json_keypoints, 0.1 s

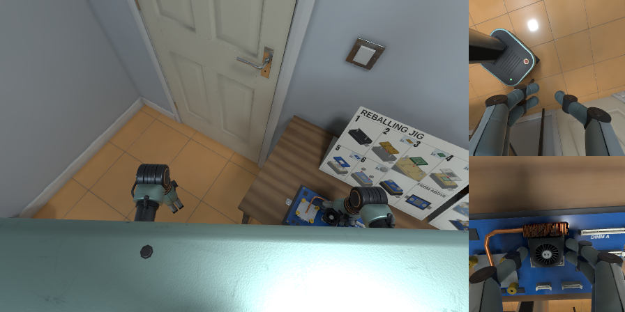R 280 -367 37, 0 0 -100, -50 -86 0, 59, tips 0 -39 146, 12 37 147, -12 37 147. L 307 231 82, -3 3 -100, 77 64 -1, 24, tips 0 21 145, 12 -20 147, -12 -20 146. Base. Camera 113 1 872, 44 1 -90, 3 -100 0
{"right": {"points": [280.6, -367.0, 157.2, 300.1, -333.1, 37.1, 260.6, -401.1, 37.2], "thumb": [0.0, -38.7, 145.6], "index": [11.5, 37.1, 146.6], "middle": [-11.5, 37.0, 146.7]}, "left": {"points": [310.6, 227.5, 201.7, 323.3, 244.8, 81.7, 289.8, 216.6, 82.0], "thumb": [0.0, 20.9, 145.2], "index": [11.5, -19.8, 146.6], "middle": [-11.5, -20.3, 146.5]}, "base": [0.0, 0.0, 0.000]}

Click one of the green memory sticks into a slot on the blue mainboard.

{"right": {"points": [280.4, -367.6, 173.6, 300.1, -333.4, 53.6, 260.3, -401.8, 53.7], "index": [11.5, 36.9, 146.7], "middle": [-11.5, 37.2, 146.7]}, "left": {"points": [310.3, 227.6, 201.8, 323.2, 244.9, 81.7, 289.6, 216.6, 82.1], "thumb": [0.0, 21.0, 145.2], "index": [11.5, -20.0, 146.8], "middle": [-11.5, -19.9, 146.6]}}
